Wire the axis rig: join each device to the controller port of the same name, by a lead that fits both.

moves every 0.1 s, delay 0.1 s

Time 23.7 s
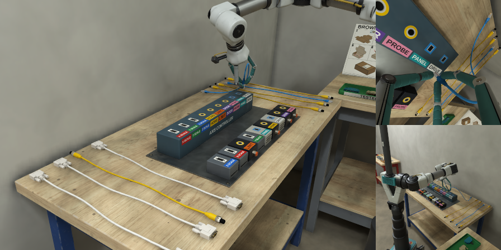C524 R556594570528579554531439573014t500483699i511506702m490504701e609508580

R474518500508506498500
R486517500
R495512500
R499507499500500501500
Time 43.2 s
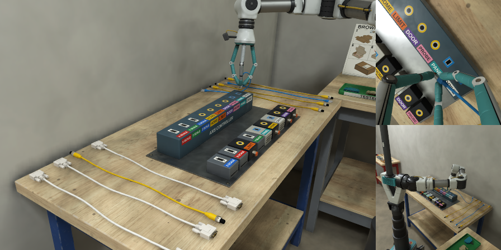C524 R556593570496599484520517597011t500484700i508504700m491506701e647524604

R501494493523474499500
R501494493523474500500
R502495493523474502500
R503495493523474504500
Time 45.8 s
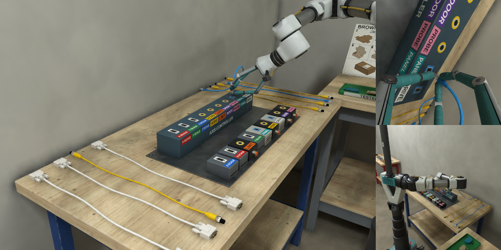C524 R550601571437566540446425539011t500484700i508504700m491506701e651523605

R500504497501504495500
R499506497501504495500
R499505498501503496500
R500504498
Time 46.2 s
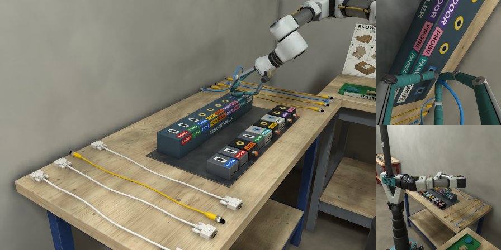C524 R550602571441568543444427540011t500484700i508504700m491506701e647522604

R501502499
hold
hold
hold
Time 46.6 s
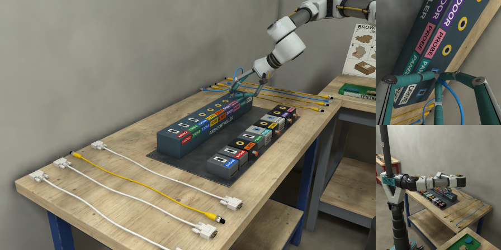C524 R550604571443569544443428540011t500484700i508504700m491506701e645522604

R500500499
R500502499500501500500
R500503499
R501503499
R501502499
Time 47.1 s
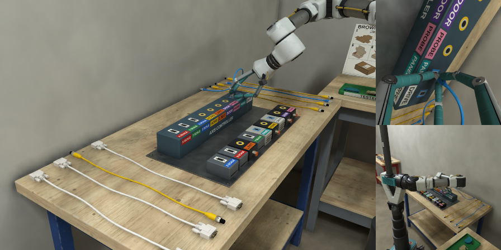C524 R550604571443569544444428541011t500484700i508505700m490506701e644523603

hold
hold
R501500498502500500500
R501499498504500501500
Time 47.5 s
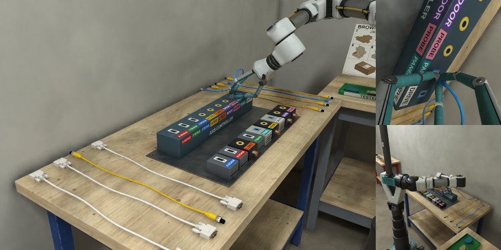C524 R550605571443569545444428541012t500485700i508505700m490507701e644523603

R501500498504500501500
R501501498504500501500
R501502499
R501502499
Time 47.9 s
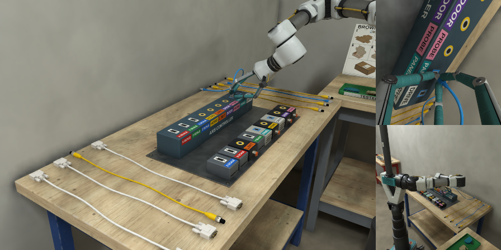C524 R550605571442567547445426538011t500485700i508505700m490507701e642523603

Ri496496499m507494496
Ri495494498m511491494
Ri493492498m515489492
Ri489495498m519490492
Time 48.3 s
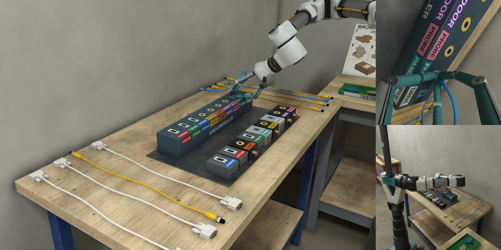C524 R550605571442566548445425537009t500486699i509501700m490502700e641523602

R500501500i486499497m521493493
Ri482503495m521498494
hold
hold
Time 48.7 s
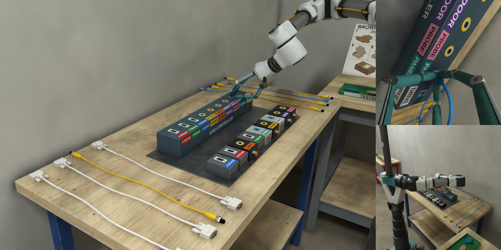C524 R550605571442566548445425537008t500486699i510500701m492501699e641523602

Ri495503498m503501500
Ri491504496m506502499
Ri488505495m509501498
Ri485503495m514499496
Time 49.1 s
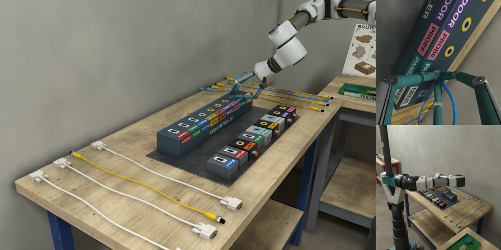C524 R550605571442566548445425537010t500487699i509504700m490505701e642523602

Ri484501495m518496494
Ri482498495m523493491
R500499500498499498500
R499498501496499496500
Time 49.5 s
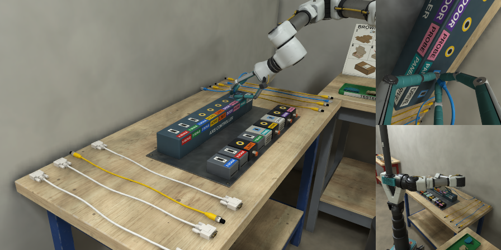C524 R550605571443567548445426537010t500487699i507505700m490506701e641523602

R499496502493499494500
R498495502491498493500i497497500m506496498
R498494502489498492500i496495499m510494496
R498494503489498491500i493494498m514492494
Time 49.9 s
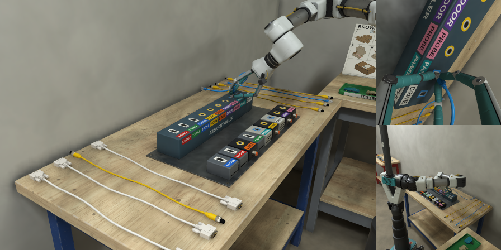C524 R550605571446573542440432541011t500485699i509504700m490505701e644522603

R498494503488498490500i489495497m518492493
R498494502489498490500i484498496m519493493
R498494501491498493500i480501494m521495493
R498494500494499495500
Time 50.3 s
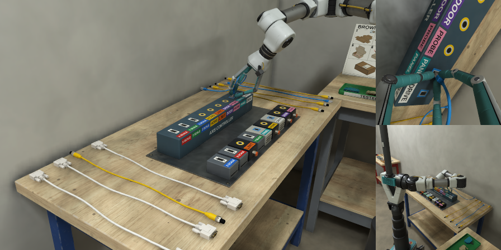C524 R550604572454583531432444548010t500484700i511501701m493501699e648521605

hold
hold
R501497499499500500500
hold
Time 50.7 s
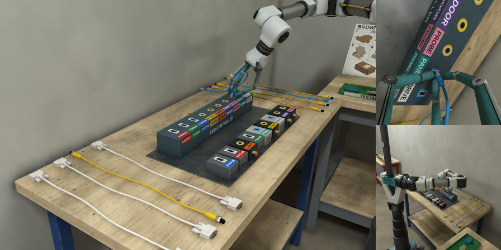C524 R549603572456586528430448549010t500484700i508508701m495496699e649521605

hold
hold
hold
hold
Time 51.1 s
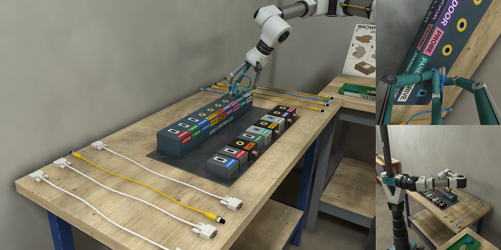C524 R549603572456586527430448550014t500484700i499510699m509490692e650521605

hold
hold
hold
hold
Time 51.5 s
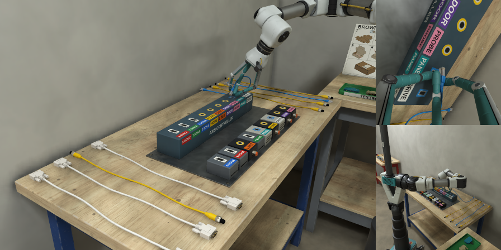C524 R549603572456586527430448550015t500484700i498510699m511489691e650521605

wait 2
R504496499499499499500
R508493501498498498500
R515487504495496496500
R521482506493495494500
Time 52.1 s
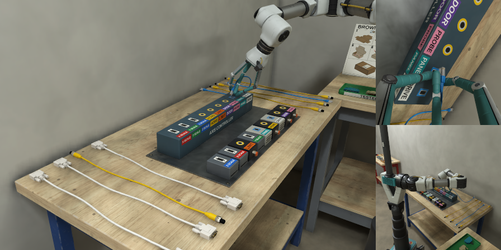C524 R550603572456586526430449550015t500484700i498510699m511489691e651521605

R527480507491494493500
R531480508490493493500
R537486509489492492500
R541492509488492491500
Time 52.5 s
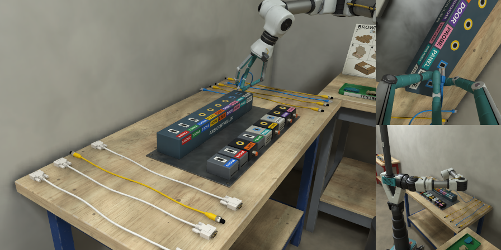C524 R558598574461591516424458549015t500484700i498510699m511489691e661521608

R545498510487492491500
R547501510487492491500
R548503510487492490500
R549504510487492490500
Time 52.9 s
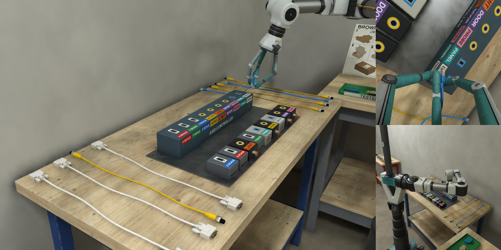C524 R571597576469595501416472547015t500484700i498510699m511489691e676524609

R548505510487493490500
R548506509487493490500
R546509506488494491500e532510494
R543513501489494491500e527510494
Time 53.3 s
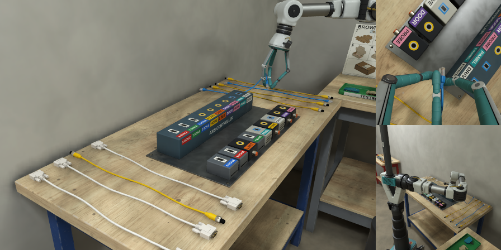C524 R587599579480597486410488543015t500484700i498510699m511489691e689527608

R539519495490495492500
R536524490491496492500
R535528487492496493500
R534529485492496493500
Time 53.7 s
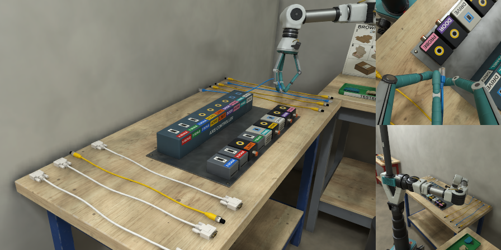C524 R600604578489596473408500538015t500484700i498510699m511489691e696530606

R533529485493497493500
R533529485493497493500
R531528486493497494500
R528527487494497495500
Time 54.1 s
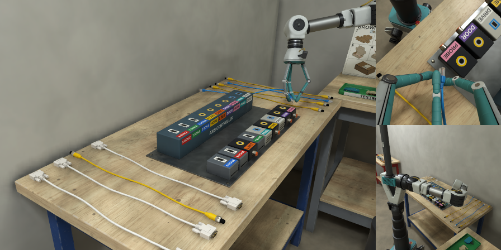C524 R611614573498594466407510534015t500484700i498510699m511489691e700531605

R521524490495498496500e505503498
R513520493e502504499
R507514496
R503509497
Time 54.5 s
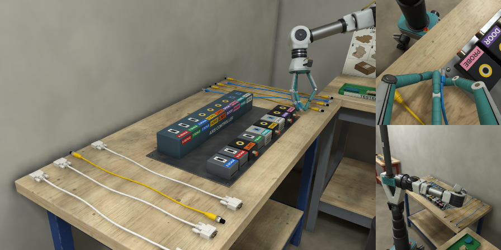C524 R619622570503592460406517531015t500484700i498510699m511489691e702531605

hold
hold
hold
hold
